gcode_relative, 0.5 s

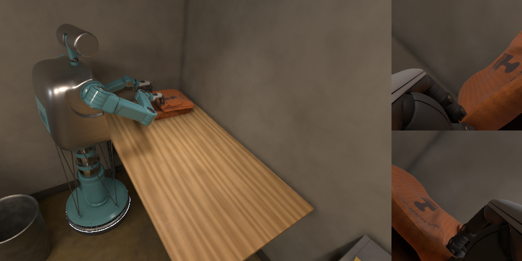R 598 5 918, 45 0 -89, 89 1 45, 2, tips 11 32 125, 21 47 125, 3 51 127. L 635 210 919, 45 -3 -89, -89 6 -45, 1, tips 19 -34 125, 21 -51 126, 5 -48 126. Base. Camera -279 -1209 1788, 59 55 -59, 73 -67 10

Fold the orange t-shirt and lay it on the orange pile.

T1 G91 G1 X-38.7 Y7.7 Z-27.3 A-0.1 B7.7 C-0.1 S0.0
T2 G91 G1 X-38.7 Y7.5 Z-26.9 A0.1 B7.8 C0.1 S0.0
